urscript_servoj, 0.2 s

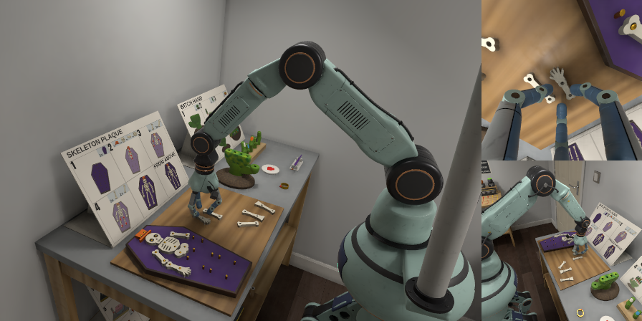R joints -3 43 94 -1 36 -14, 521 25 45, 0 0 -100, 95 30 0, 32, tips 0 -24 147, 20 12 146, -21 12 146. Torso joints 278. Base. Camera 152 803 695, 28 -84 -47, -92 -37 11
servoj([-0.0469, 0.7437, 1.6329, -0.0132, 0.6313, -0.2453])
rq_move(198)
set_thumb([0.000, -0.024, 0.147])
set_index([0.020, 0.012, 0.146])
set_middle([-0.021, 0.012, 0.146])
set_torso([0.278])
set_base([0.000, 0.000, 0.0000])

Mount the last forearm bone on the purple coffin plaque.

servoj([-0.0470, 0.7481, 1.6312, -0.0148, 0.6276, -0.2456])
set_middle([-0.021, 0.012, 0.147])
